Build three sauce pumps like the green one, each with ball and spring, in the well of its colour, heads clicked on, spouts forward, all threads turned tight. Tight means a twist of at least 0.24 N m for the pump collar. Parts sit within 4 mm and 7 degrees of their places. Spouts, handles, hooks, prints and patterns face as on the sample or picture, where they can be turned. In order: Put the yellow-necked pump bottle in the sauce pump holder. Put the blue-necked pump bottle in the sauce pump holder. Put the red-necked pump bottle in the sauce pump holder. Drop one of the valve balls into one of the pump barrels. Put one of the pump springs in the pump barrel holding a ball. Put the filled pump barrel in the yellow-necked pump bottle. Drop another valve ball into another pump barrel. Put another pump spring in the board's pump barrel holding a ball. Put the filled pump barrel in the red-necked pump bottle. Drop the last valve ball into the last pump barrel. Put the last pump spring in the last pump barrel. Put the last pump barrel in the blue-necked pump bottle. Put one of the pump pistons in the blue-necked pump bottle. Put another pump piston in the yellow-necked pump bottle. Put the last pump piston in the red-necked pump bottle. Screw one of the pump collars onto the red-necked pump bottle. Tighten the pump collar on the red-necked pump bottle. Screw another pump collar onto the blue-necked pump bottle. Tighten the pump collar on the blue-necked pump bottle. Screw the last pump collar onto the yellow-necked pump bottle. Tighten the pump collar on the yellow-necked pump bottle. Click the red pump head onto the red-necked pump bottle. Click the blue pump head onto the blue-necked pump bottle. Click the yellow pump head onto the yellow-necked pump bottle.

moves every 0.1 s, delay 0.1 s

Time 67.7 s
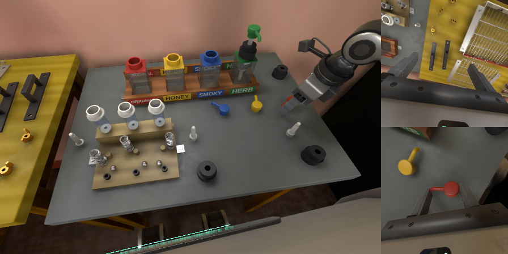C556 R572598335481596519572500569059e625527271 L391529305500600500402500480110e385486234 E489556

R499501498514479518500
R499501497513479519500
R500501498511480519500
R500502499509481517500
R499502499507485514500
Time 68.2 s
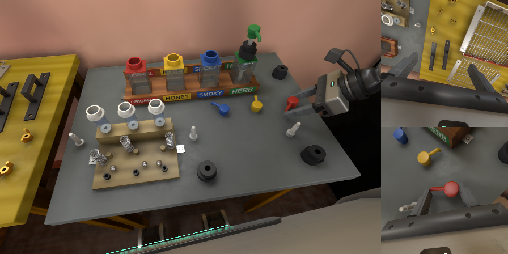C556 R572598334443578525542501591059e629530257 L391529305500600500402500480110e385486234 E489556

R499502499505489511500
R500504499503493507500
R500505500501496503500
hold
R499501499
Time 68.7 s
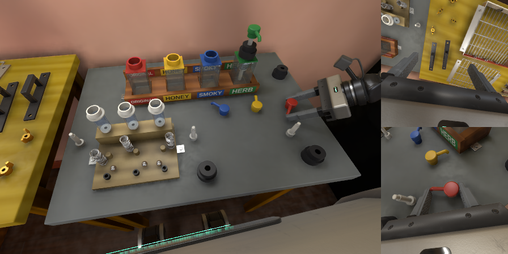C556 R572600333429567520528500596059e628530260 L391529305500600500402500480110e385486234 E489556

R500501499501500500500
R500500500
R500500500
R500500500500500500509
R500500500
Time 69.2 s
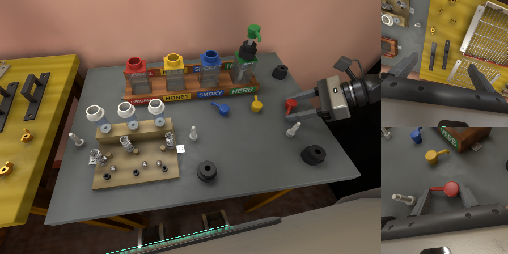C556 R572600333429567521528499596059e628530260 L391529305500600500402500480110e385486234 E489556

hold
hold
hold
hold
R500494500499500499500
R500487500499500497500e502498496
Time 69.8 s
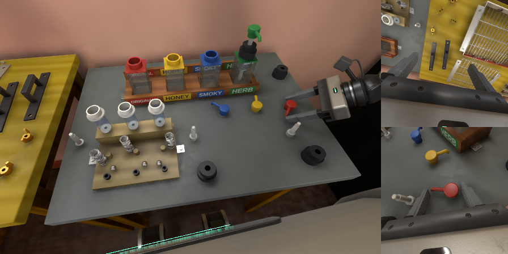C556 R572599333429568520527500596068e628530260 L391529305500600500402500480110e385486234 E489556

R501483499499500496500e501498494
R501483499499500496500e502498494
R500486500499500498500
R500492500499500499500
hold
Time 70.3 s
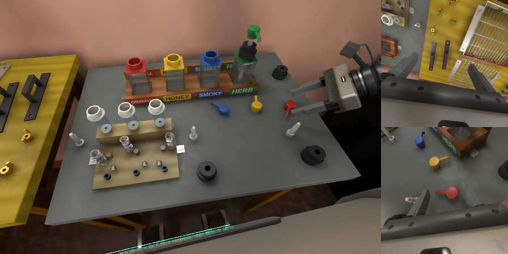C556 R572592333433572519528500596068e629530257 L391529305500600500402500480110e385486234 E489556

R500499500
hold
hold
R495491500500501499460
R487483500499502497460
R473481499498504494461
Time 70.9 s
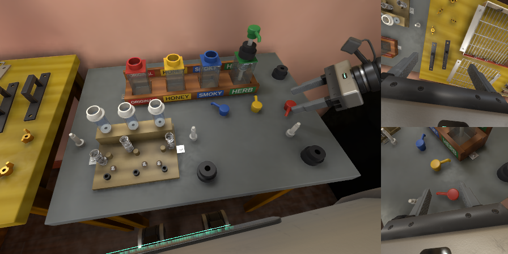C556 R571589333434572520529500596046e629530256 L391529305500600500402500480110e385486234 E489556

R460482497497507492500
R452484495497508491500
R450486493496509490500
R450488491495510490500
R451489488495510490500
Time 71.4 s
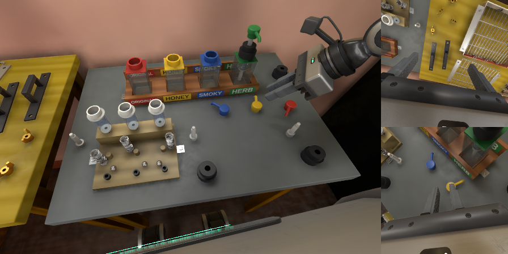C556 R545580330452584523542500591022e626527270 L391529305500600500402500480110e385486234 E489556

R451491485494510490500e475483554
R451492483494510490500e468479558
R452493481494510490500e456476559
R452494477493510491500e450477555
R453495475493510491500e441477550
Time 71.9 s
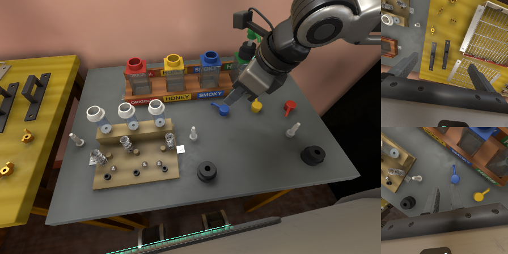C556 R519576320472594520557500582022e606516299 L391529305500600500402500480110e385486234 E489556

R454497473492510491500e435479543
R455500470492510492500e432482534
R456502467492510492500
R458506465492509492500
R460510464492509493500
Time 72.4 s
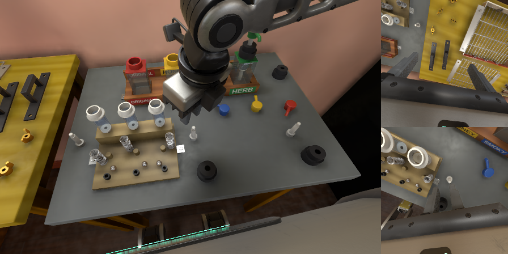C556 R496576304491599510571500570022e569508317 L391529305500600500402500480110e385486234 E489556

R464518466492508494500
R469525469493507495500
R480530479495505497500
R490531489498502499500
R496524496499500500500e491510501
